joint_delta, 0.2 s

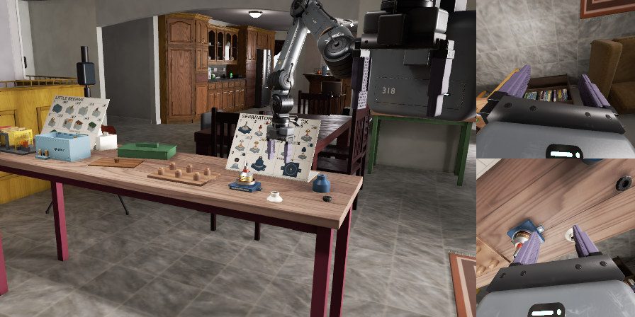R joints 40 138 -111 139 -24 -9 77, 1 -498 135, 0 0 -100, 0 100 0, 65. L joints 125 0 -138 50 -81 57 128, 623 150 435, 0 0 -100, 0 100 0, 94. Torso joints 665. Base. Camera 1179 361 487, -72 -65 -24, -68 74 2

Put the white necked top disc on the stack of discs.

R500500502500499500501500 L500501501500500499501500 B512556465
